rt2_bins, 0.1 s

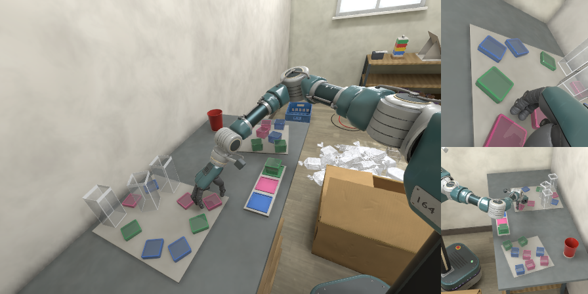R 518 -323 29, -1 4 -100, 94 33 1, 68, tips 15 5 124, 23 88 125, 6 89 125, -10 40 66, -21 39 60. Base. Camera 482 177 577, -4 -83 -56, -98 14 -13

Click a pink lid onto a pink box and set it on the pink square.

0 128 128 128 128 128 128 75 128 128 128 128 128 128 128 128 128 128 128 128 128 128 128 128 128 128
